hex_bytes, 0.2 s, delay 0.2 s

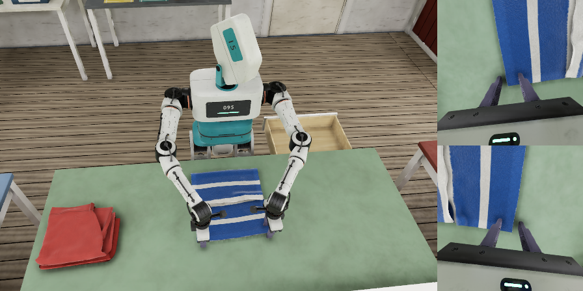R -52 1310 609, -1 100 5, 12 5 -99, 47. L 234 1310 653, -1 100 5, -16 -5 99, 46. Base. Camera 2125, 1 75 66, 100 -1 0

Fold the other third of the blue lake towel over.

800800800800800800AA3800800800800800800AA1800800800
